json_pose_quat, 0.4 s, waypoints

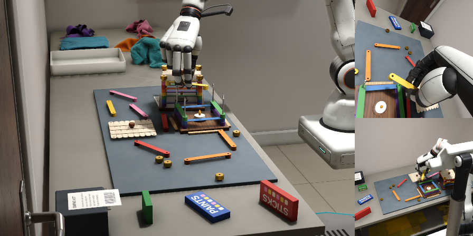R 608 4 169, 1 0 -100, 54 84 1, 12, tips 21 49 177, 34 82 179, 9 83 178, -15 61 79, -31 60 72. Base. Camera 981 1706 711, -18 -92 -36, -98 20 0
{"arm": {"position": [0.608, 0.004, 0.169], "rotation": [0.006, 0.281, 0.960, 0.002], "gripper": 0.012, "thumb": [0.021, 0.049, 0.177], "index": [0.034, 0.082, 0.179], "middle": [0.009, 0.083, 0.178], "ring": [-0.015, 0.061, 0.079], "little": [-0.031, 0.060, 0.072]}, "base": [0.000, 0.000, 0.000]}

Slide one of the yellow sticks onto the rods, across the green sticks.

{"arm": {"position": [0.568, -0.074, 0.168], "rotation": [-0.001, 0.039, 0.999, -0.003], "gripper": 0.000, "thumb": [0.022, 0.060, 0.173], "index": [0.033, 0.077, 0.177], "middle": [0.009, 0.079, 0.177], "little": [-0.031, 0.059, 0.072]}}
